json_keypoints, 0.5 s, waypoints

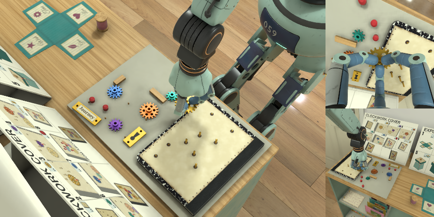R 456 72 861, 1 -1 -100, 3 100 -1, 9, tips 0 -12 132, 10 6 132, -11 7 132. Camera 839 442 1713, -33 -39 -86, -80 60 3
{"arm": {"points": [454.9, 72.7, 981.4, 455.6, 57.8, 861.5, 456.5, 86.3, 861.4], "thumb": [0.0, -12.1, 131.6], "index": [10.2, 6.0, 131.8], "middle": [-11.1, 6.5, 131.6]}}

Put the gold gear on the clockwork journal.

{"arm": {"points": [451.8, 169.6, 979.4, 451.6, 160.1, 859.4, 453.2, 180.0, 859.5], "thumb": [0.0, -1.7, 124.2], "index": [-3.7, -2.1, 120.8], "middle": [2.9, -1.5, 120.6]}}
